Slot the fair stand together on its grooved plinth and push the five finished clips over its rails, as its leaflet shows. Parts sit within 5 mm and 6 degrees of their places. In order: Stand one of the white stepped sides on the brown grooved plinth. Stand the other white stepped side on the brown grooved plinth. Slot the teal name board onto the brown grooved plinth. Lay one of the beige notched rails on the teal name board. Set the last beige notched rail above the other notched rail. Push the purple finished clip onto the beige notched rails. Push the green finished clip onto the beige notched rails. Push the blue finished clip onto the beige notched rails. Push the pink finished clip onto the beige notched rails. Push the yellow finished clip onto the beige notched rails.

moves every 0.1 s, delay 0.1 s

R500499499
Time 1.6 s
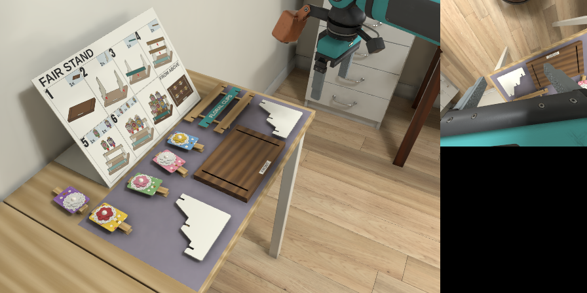C544 R561629434500600500434500425110

B501498500
B503492500
B506484500
B509475500
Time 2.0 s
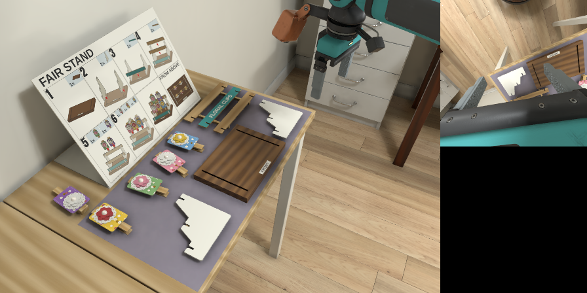C544 R562629435500600500434500425110

B512467500
B515459500
B518452500
B520446500
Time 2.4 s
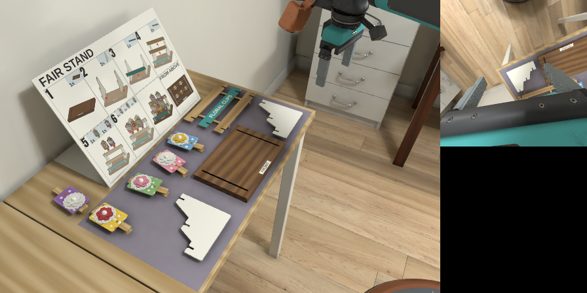C544 R567629449500600500434500425110

B522441500
B523436500
B525432500
B526429500
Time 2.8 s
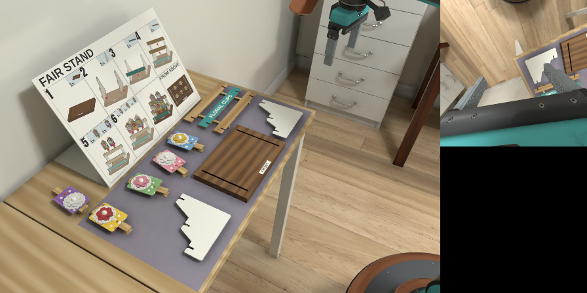C544 R576629473500600500434500425110

B527428500
B527428500
B527428500
B526429501
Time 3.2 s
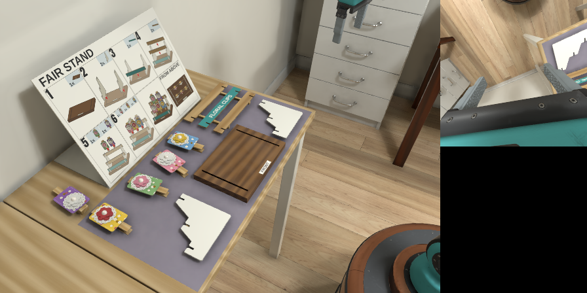C544 R587629502500600500434500425110

B525432501
B523436500
B522441500
B520446500
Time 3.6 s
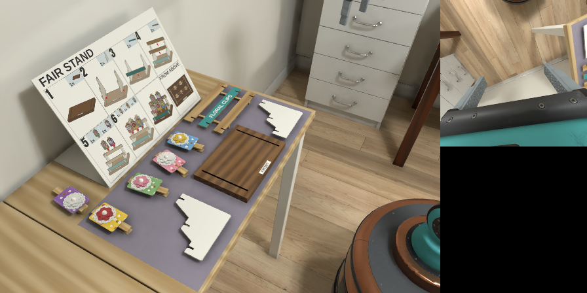C544 R598629528500600500434500425110

B518452500
B515459500
B512467500
B509475500
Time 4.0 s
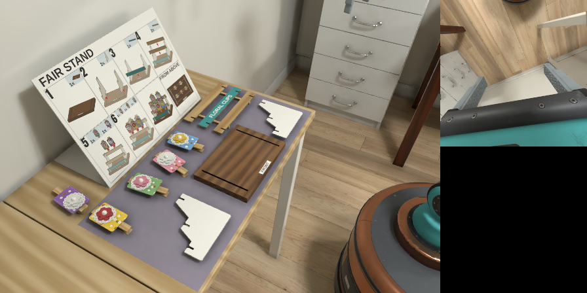C544 R604629545500600500434500425110

B506483500
B503491500
hold
hold
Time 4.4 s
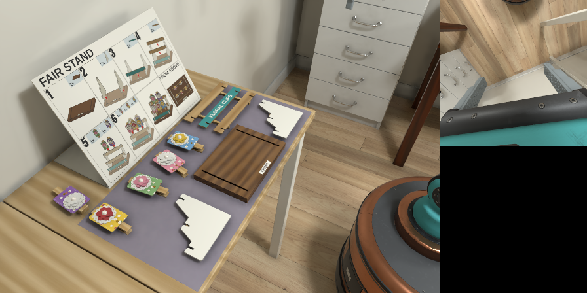C544 R607629552500600500434500425110

hold
hold
R495501492
R488504484
R477509472
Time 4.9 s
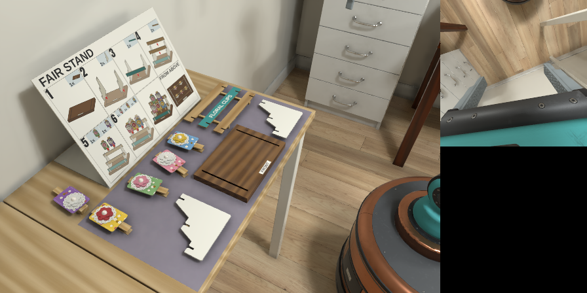C544 R607629552500600500434500425110

R467515461499500499500
R458522450498500498500
R451527441497500497500
R447530436496500496500
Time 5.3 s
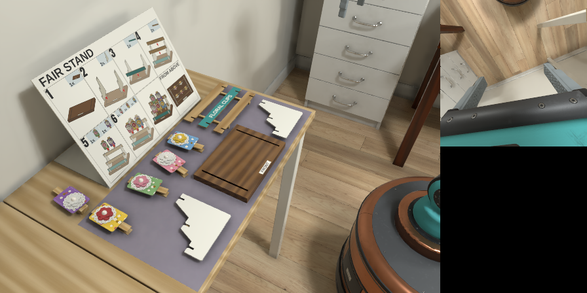C544 R600632544501600500434500425110

R445531434495499495497
R445532433494499494500
R445533434493499493500
R445533433492500493500
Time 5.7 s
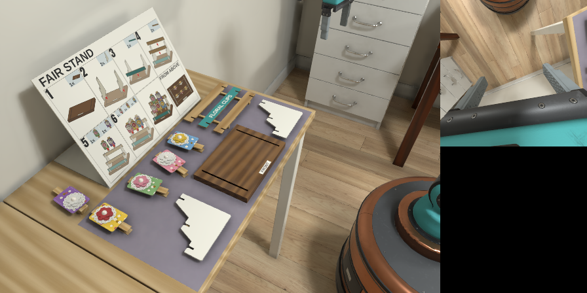C544 R583642524507600495434501425107

R445533433492500492500
R444533433492500492500
R444533433492499492500
R444533434493499493500
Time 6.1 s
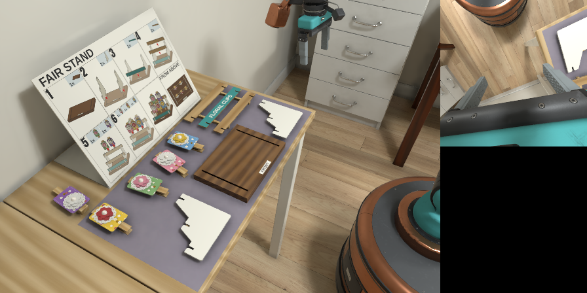C544 R566652504515598488435501424107

R445533435493500494500
R450531440494500495500
R456528447495500496500
R465523457496500497500
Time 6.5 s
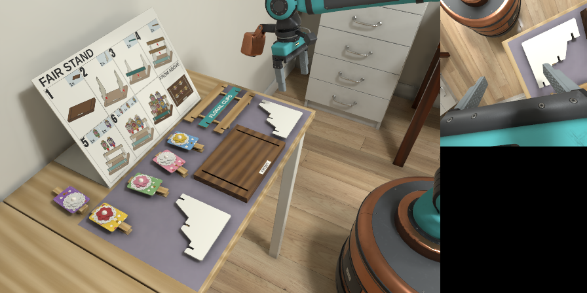C544 R550662484523596482435501424107

R473519466497500498500
R481516476
R488514484498500499500
R493510490
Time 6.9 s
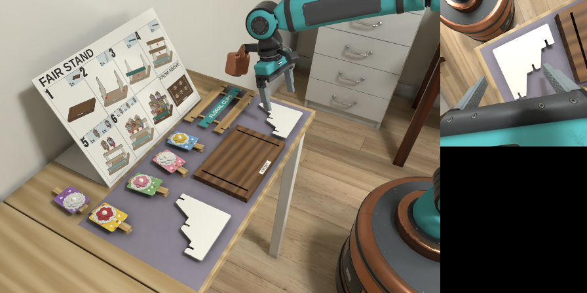C544 R540669473526594479436501423107

hold
hold
hold
hold
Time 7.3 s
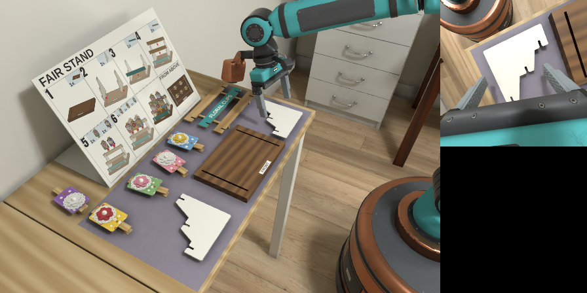C544 R538672470526594478436500424107

hold
hold
R502498500
R503497501
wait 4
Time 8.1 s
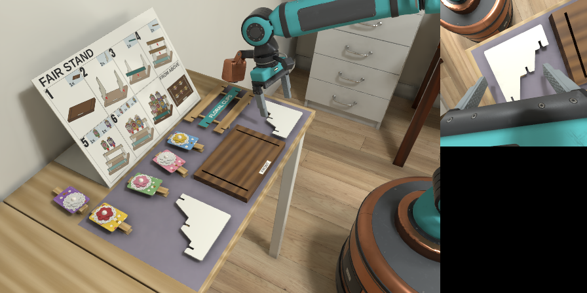C544 R539672470526594478436500424107

R502504499
R503509498
R504514498
R504515498
R504514498
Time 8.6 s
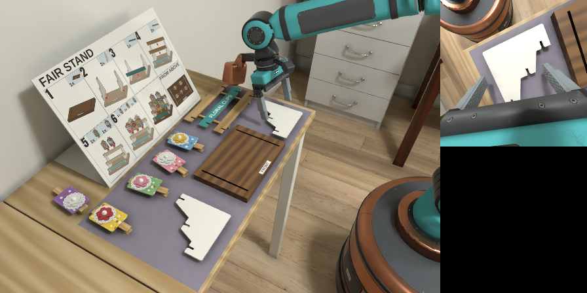C544 R539674470526594478436500424107

R503512498
R503509498
R502506499
hold
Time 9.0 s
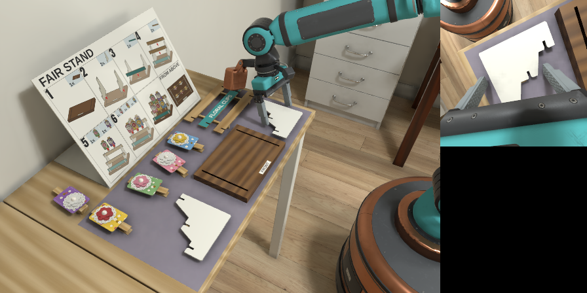C544 R540678469526594478436500424107

R502501500
hold
R502499500500500500460
R501499500500500500460
